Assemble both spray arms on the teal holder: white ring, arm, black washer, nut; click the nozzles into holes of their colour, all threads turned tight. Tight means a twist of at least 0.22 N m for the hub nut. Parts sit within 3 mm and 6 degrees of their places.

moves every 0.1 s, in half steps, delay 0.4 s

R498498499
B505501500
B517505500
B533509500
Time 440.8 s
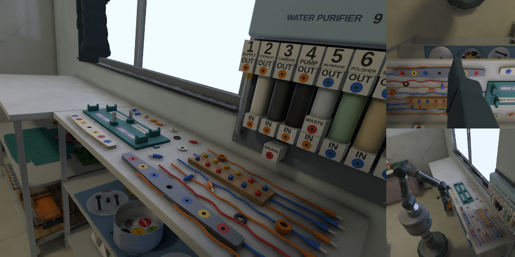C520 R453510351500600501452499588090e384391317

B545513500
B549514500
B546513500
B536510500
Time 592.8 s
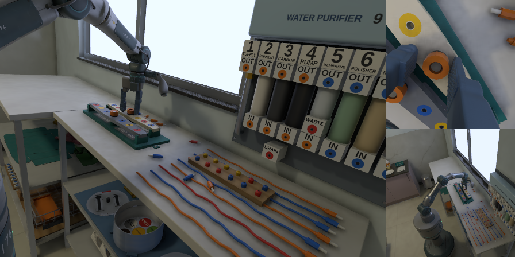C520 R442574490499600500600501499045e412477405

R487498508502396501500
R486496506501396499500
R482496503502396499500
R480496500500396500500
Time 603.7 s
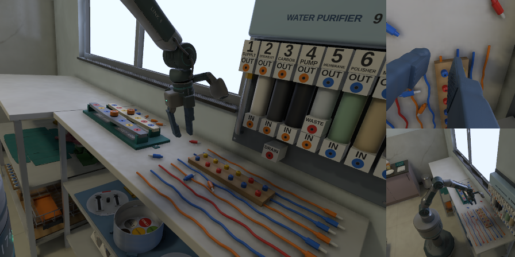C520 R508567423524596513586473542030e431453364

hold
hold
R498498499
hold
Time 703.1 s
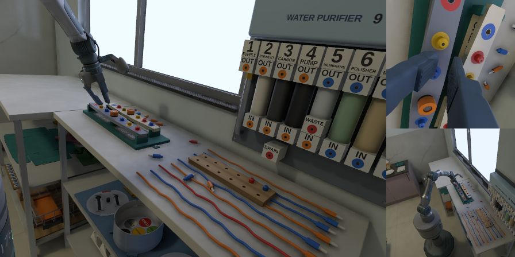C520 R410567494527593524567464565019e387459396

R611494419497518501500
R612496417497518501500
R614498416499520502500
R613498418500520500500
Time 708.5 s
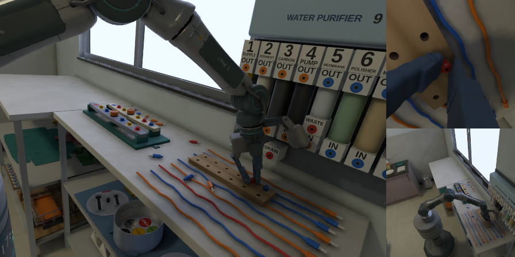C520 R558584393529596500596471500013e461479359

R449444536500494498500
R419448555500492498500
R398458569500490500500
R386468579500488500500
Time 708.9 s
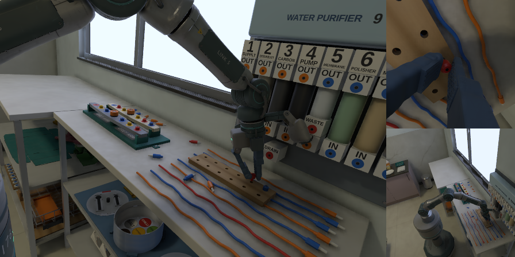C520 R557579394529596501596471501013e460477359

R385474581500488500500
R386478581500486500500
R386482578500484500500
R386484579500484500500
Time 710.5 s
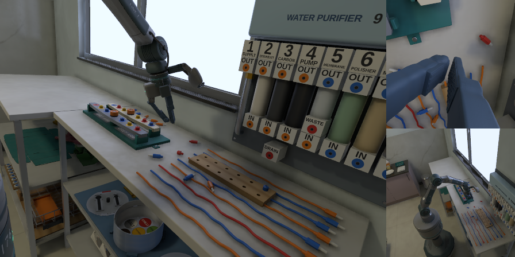C520 R487563443532594510589467531006e418450373

R524504478500500502500
R540510466501500504500
R549518462501500506500
R542524467501498506500
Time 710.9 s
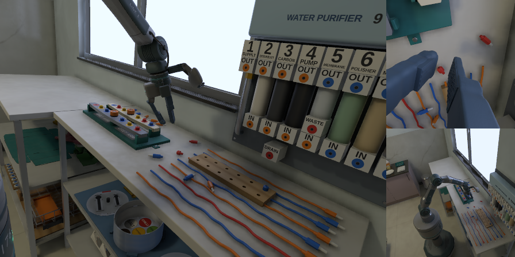C520 R487563443532594510589467531026e418450373

R527526476
R510516488
R501504494
hold
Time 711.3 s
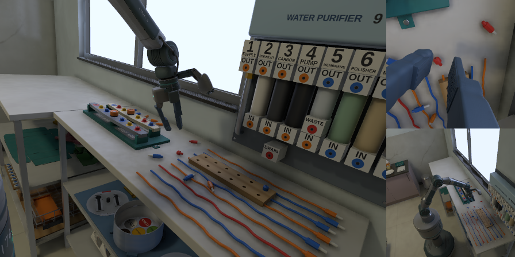C520 R495566437528595510590470531026e423452371

hold
hold
hold
hold
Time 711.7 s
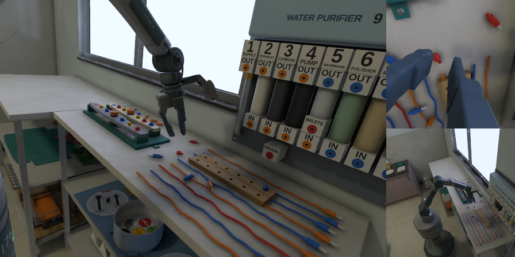C520 R498570435527596510590471532026e426454371

R501498496
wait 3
R491496492504482503500
R484498487507462505500
R482496483511446507500
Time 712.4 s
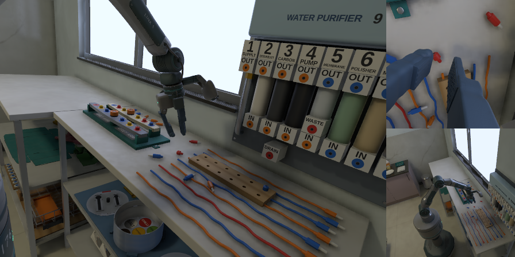C520 R498570435527596510590471532026e426454371

R478498484509436510500
R477498483510428511500
R477498484510424514500
R477498484509422515500
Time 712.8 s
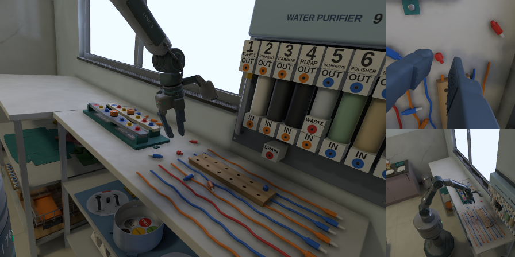C520 R496570433523596518584472546026e426452369

R477498483508420517500
R476498483505420518500
R477498480502420519500
R478500478499420517500
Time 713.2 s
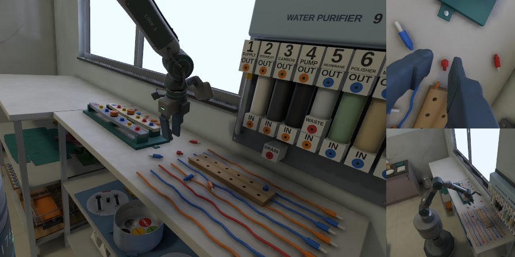C520 R491570430499595532547473584026e431452363

R480500477497420517500
R480500478494420518500
R481500477492420517500
R484500477491420516500
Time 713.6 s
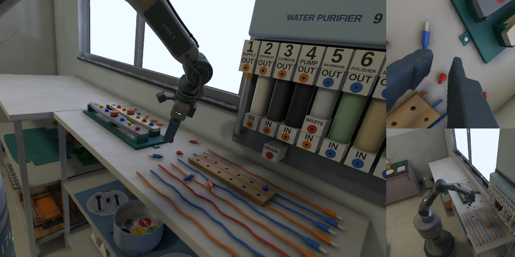C520 R487570427473593527504473596026e438457364

R485498476489420515500
R487500475486420510500
R491502474485420508500
R496506477484420509500
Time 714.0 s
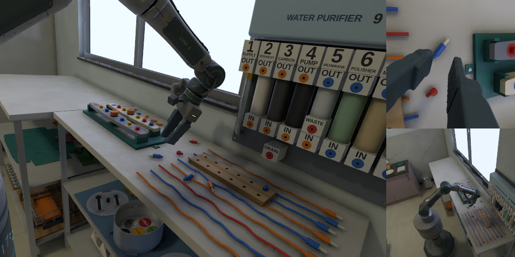C520 R484570422454589501453475584026e445467371

R504510483483420506500
R511510491481420502500
R518508497483420499500
R523506503484420498500
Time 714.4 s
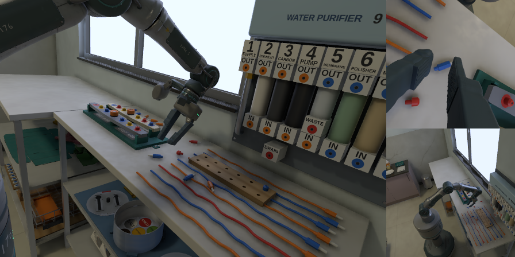C520 R482571417458584467415476547026e445475380

R524506506482420496500
R526506512483420491500
R529504515487420489500
R531504519488420488500
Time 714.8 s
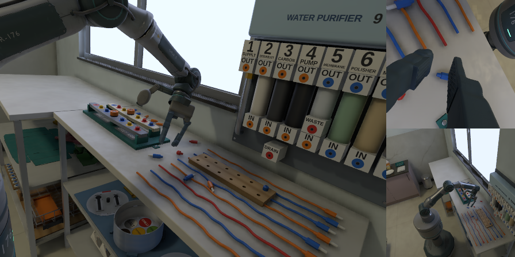C520 R485574416489577437403477489026e438480392

R532506524489420488500
R536510532492440490500
R540514539498470494500
R536514532
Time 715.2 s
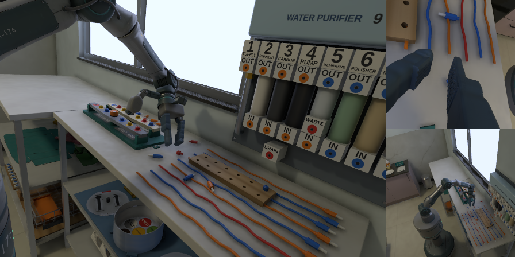C520 R490575419527570434419479445026e431478396

R518506514502498499500
hold
hold
R498498497500500500494
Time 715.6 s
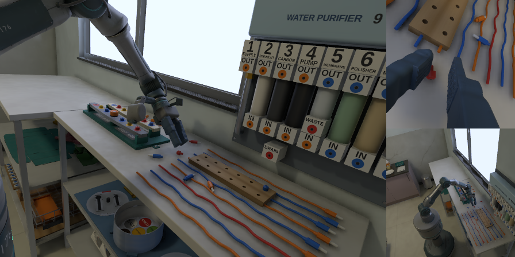C520 R499578427552564444441479422026e426478399

R497502495500496500500
R493506493502494499500
R493508492
R495510496
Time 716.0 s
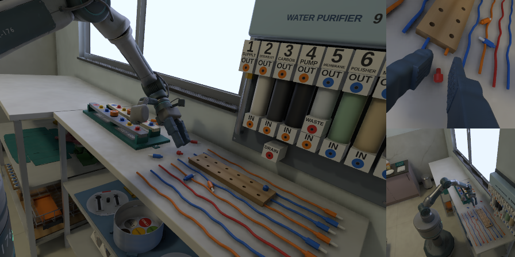C520 R499578427553565445442480421025e426478399

R499514498
R499518498
R500520496
R500518496
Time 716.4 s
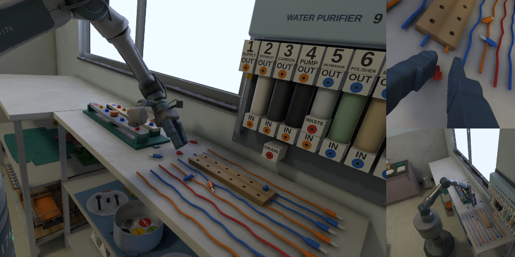C520 R499580427555565447444481420020e426477399

R499510498
R499504498
hold
R500498496500498500490
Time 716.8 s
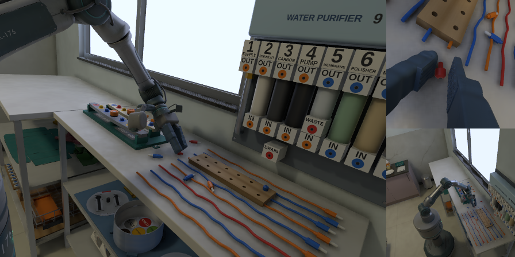C520 R499584427554565446444481420020e427479400

hold
hold
hold
R499496498
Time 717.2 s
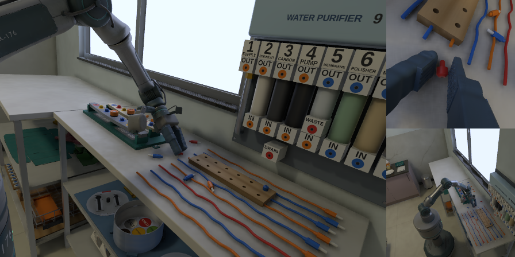C520 R499585427555565447444481419020e427480400

hold
R499496498500500500496
hold
hold
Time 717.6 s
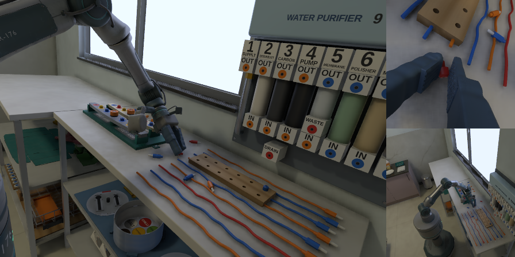C520 R499585427555564447444481419013e427480400

R499490498
R499482498
R498470497
R498464497
R499472498
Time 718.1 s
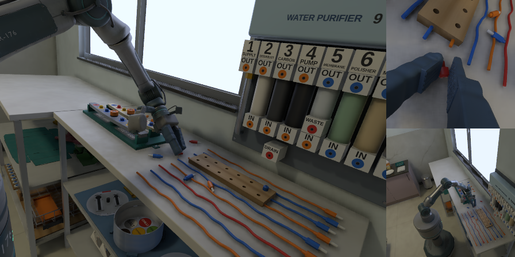C520 R499585427555564447444480419012e427480400

hold
R501498497
hold
hold
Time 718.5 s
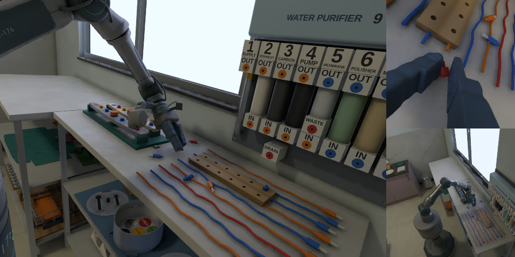C520 R498580427555565447445481419012e426477398

hold
R480480509502514503500
R458462524505528509500
R435458540507542512500
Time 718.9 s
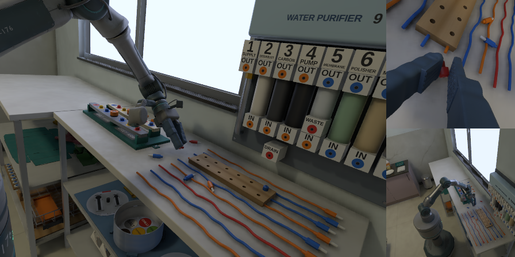C520 R499579427555564447444480419012e426477398

R423468547510552515500
R414476553513562515500
R411478556516568515500
R410482556519574515500
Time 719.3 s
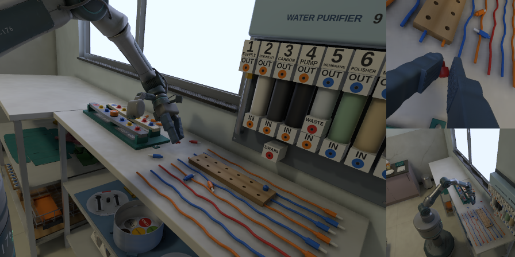C520 R491574431542569440432480429012e425478400

R410484556522576513500
R415486555524578510500
R420486554525578507500
R423488556528578504500
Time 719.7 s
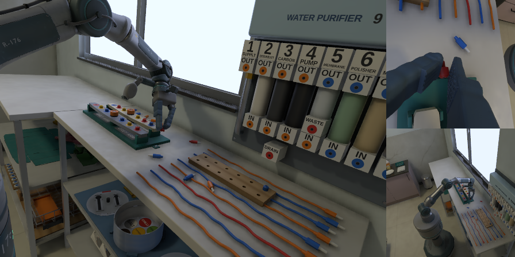C520 R473570444505578437409477465012e427488405

R426488556528578502500
R429490556526578499500
R433490558526578495500
R433492557527578491500
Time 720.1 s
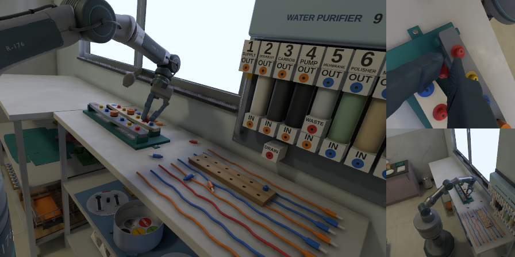C520 R458567454474585454404475507012e428489405

R435490555525578487500
R439490555521578485500
R441492555521578484500
R441494554518578481500
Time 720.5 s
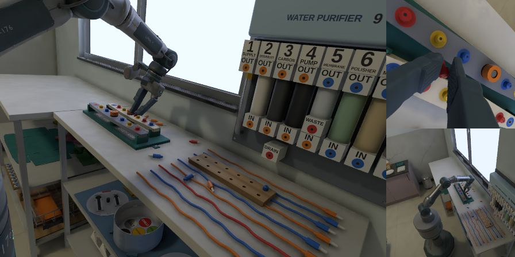C520 R444566466460591488419471552012e425476398

R440492553515576479500
R444492549511570478500
R449494544508564479500
R452496542507560480500
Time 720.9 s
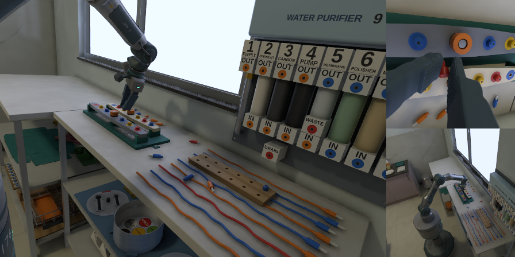C520 R431565478472594521455468583012e415461390

R451494541505558482500
R448494540503558481500
R442498544500562479500
R435502551500568478500
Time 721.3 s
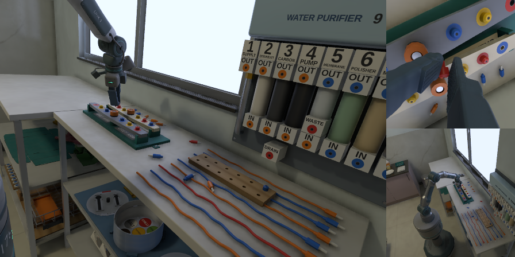C520 R420565488500594533495467594012e401454388

R430506556497568479500
R430512554495564481500
R439522541496552484500
R455532526496538489500
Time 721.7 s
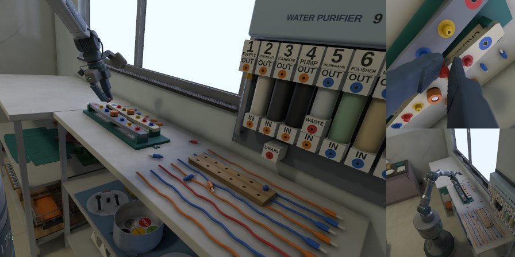C520 R409565497526592528530465589012e388458394

R475524510497522493500
hold
hold
R502496496
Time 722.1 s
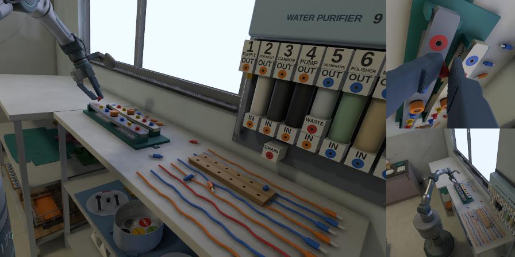C520 R394570508547588508561462570012e373482413

hold
R501502498
R499504497
R500506496
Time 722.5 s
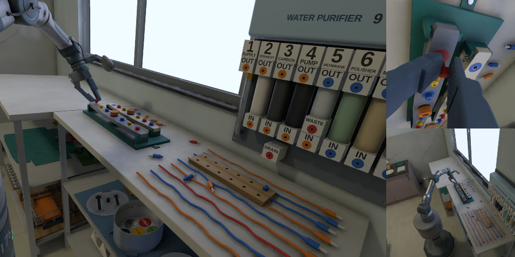C520 R393571509548588505563462568012e372485415

R499506497
R499506497
R499504497
hold
